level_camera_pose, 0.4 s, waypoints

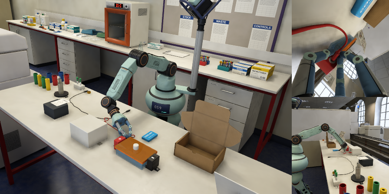R -60 745 1118, 52 40 -75, 33 -91 -26, 12, tips 0 -27 147, 6 3 148, -7 3 148. Base. Camera 1697, 2 41 91, 100 -5 0
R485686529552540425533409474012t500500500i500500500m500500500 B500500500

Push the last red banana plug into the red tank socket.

R486686530540538417533409474000t500509498i489495494m511494494
